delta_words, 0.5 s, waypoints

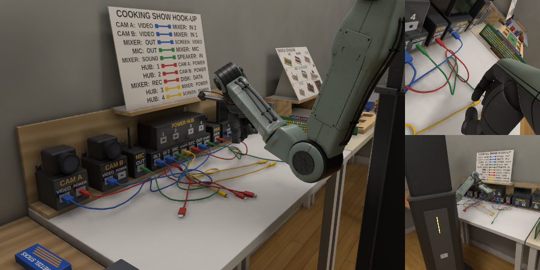R 128 335 1081, 5 100 -4, 49 1 87, 5, tips 22 39 129, 24 74 131, 8 53 89, -14 48 79. Base. Camera 426, 0 27 96, 100 1 0

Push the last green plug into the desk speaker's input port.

R right 165 down 19 away 10 tipnear 12 ccw 12 tipright 30 open 1t500500500i500500500m500500501r500500500 B500500500
